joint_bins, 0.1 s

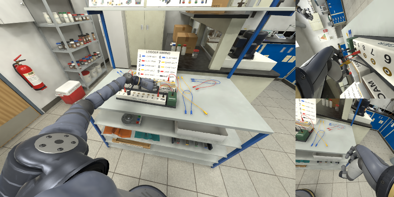R joints 53 64 -18 114 80 -90 43, 499 -300 300, 0 35 -94, 100 0 0, 15, tips 17 26 106, 17 68 108, 6 44 74, -9 40 66, -22 39 60. L joints 45 52 -37 73 117 -51 -135, 684 316 128, 86 -18 -47, 20 98 0, 0, tips 18 -35 106, 19 -55 108, 7 -45 62, -10 -43 56, -22 -42 51. Torso joints 712. Base. Head 31 42. Camera 122 43 570, 64 38 -67, 52 -86 0

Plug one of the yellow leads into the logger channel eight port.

128 128 128 128 128 128 128 40 128 128 128 128 128 128 128 128 128 128 128 128 128 128 128 119 125 135 127 134 131 113 0 128 128 128 128 128 128 128 128 128 128 128 128 128 128 128 128 128 128 128 128 128
